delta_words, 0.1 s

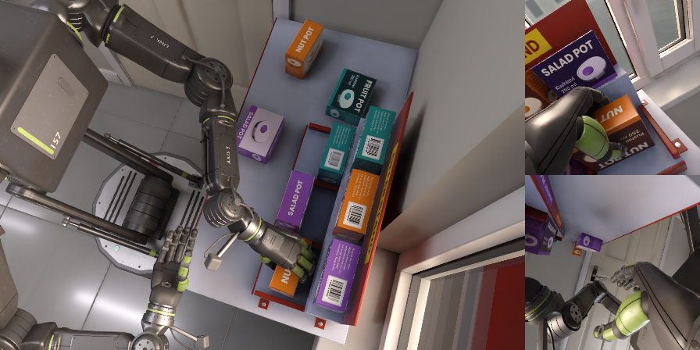R -205 864 147, 39 -56 74, -14 75 64, 80, tips 15 -1 124, 21 93 125, 4 94 125, -12 95 122, -27 92 108. L 3 930 97, 18 94 -28, -90 28 35, 53, tips 15 -14 124, 21 -83 125, 4 -82 125, -12 -83 122, -27 -95 107. Base. Camera 1030, -5 94 33, 100 6 0

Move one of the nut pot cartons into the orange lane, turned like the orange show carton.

R right 1 tipnear 1 tipright 1 open 1t500500500i500500500m500500500r500500500l499503498 L left 1 up 2 away 1 tipaway 0 close 15t501486498i500507500m500504499r500502500l499501501 B500500500
